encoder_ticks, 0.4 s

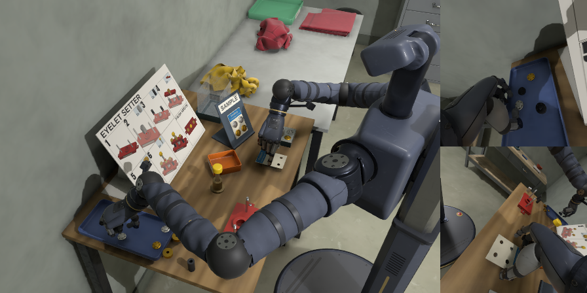R joints 55 25 -59 112 85 -82 -35, 381 17 44, 0 1 -100, -34 94 1, 57, tips 15 -3 125, 15 96 125, 6 43 74, -10 40 66, -22 39 59. L joints 71 81 -79 94 53 -65 68, 525 566 38, 0 -1 -100, -69 -72 1, 16, tips 17 -25 107, 18 -69 108, 6 -43 74, -10 -40 66, -21 -39 59. Torso joints 616. Base. Camera -163 919 1004, 49 -56 -67, -75 -66 0
2668,2333,1376,3317,3020,1117,1655,57,15,-3,125,15,96,125,6,43,74,-10,40,66,-22,39,59,2856,2971,1148,3112,2647,1306,2826,16,17,-25,107,18,-69,108,6,-43,74,-10,-40,66,-21,-39,59,616,0,0,2048

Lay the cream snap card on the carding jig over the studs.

2668,2332,1376,3317,3020,1117,1655,58,15,-3,125,16,96,126,6,43,74,-10,40,66,-21,39,59,2836,2967,1140,3089,2638,1341,2828,16,17,-25,107,18,-68,108,6,-44,73,-10,-40,65,-21,-39,59,616,0,0,2048
